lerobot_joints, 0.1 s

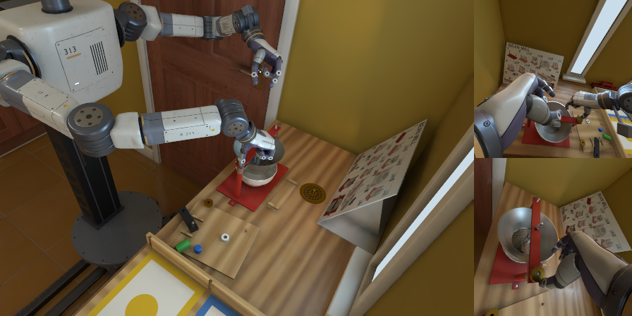R joints 83 -2 -81 48 88 -57 -17, 664 132 1030, 0 -1 -100, 45 89 -1, 46, tips 16 -1 124, 15 77 125, 6 44 74, -10 40 66, -21 39 60. L joints 50 68 -30 112 74 -57 73, 588 269 1207, 26 -72 -64, -94 -34 -1, 19, tips 15 -23 125, 15 -71 125, 7 -43 74, -10 -40 66, -21 -39 60. Torso joints 758. Base. Camera 960 -500 1686, -36 63 -69, 83 55 8
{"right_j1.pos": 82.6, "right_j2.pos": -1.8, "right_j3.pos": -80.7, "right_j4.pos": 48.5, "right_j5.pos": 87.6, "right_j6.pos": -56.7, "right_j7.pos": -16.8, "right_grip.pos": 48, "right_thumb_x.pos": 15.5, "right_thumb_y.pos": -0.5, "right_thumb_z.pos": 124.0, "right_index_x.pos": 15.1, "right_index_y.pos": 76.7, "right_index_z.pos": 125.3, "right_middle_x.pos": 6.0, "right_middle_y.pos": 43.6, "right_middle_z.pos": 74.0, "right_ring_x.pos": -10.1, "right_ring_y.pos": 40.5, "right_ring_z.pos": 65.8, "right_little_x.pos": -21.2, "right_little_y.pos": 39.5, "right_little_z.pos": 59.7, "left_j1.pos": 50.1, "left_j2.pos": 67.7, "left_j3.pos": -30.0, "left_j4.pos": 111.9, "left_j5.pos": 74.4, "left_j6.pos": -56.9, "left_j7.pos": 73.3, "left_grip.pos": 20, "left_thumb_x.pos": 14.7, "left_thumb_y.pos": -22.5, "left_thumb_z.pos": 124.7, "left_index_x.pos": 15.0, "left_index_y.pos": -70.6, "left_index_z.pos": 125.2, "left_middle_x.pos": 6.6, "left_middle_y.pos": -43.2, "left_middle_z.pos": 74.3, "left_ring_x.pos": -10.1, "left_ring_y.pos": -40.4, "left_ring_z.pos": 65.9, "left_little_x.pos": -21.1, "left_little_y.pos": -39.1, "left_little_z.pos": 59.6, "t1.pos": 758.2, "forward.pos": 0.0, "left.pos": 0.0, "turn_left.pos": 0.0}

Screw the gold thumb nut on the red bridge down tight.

{"right_j1.pos": 82.0, "right_j2.pos": 3.2, "right_j3.pos": -80.6, "right_j4.pos": 55.9, "right_j5.pos": 89.1, "right_j6.pos": -57.5, "right_j7.pos": -18.1, "right_grip.pos": 30, "right_thumb_x.pos": 20.5, "right_thumb_y.pos": 12.5, "right_thumb_z.pos": 124.0, "right_index_x.pos": 15.1, "right_index_y.pos": 72.7, "right_index_z.pos": 125.3, "right_middle_x.pos": 6.0, "right_middle_y.pos": 43.7, "right_middle_z.pos": 74.2, "right_ring_x.pos": -10.1, "right_ring_y.pos": 40.5, "right_ring_z.pos": 65.2, "right_little_x.pos": -20.9, "right_little_y.pos": 39.5, "right_little_z.pos": 59.9, "left_j1.pos": 50.2, "left_j2.pos": 67.9, "left_j3.pos": -29.9, "left_j4.pos": 112.1, "left_j5.pos": 74.6, "left_j6.pos": -57.0, "left_j7.pos": 73.4, "left_grip.pos": 19, "left_thumb_x.pos": 14.8, "left_thumb_y.pos": -22.6, "left_thumb_z.pos": 124.7, "left_index_x.pos": 14.9, "left_index_y.pos": -70.0, "left_index_z.pos": 125.1, "left_middle_x.pos": 6.5, "left_middle_y.pos": -43.4, "left_middle_z.pos": 74.0, "left_ring_x.pos": -10.1, "left_ring_y.pos": -40.4, "left_ring_z.pos": 65.3, "left_little_x.pos": -21.5, "left_little_y.pos": -39.2, "left_little_z.pos": 59.1, "t1.pos": 756.9, "forward.pos": 0.0, "left.pos": 0.0, "turn_left.pos": 0.0}
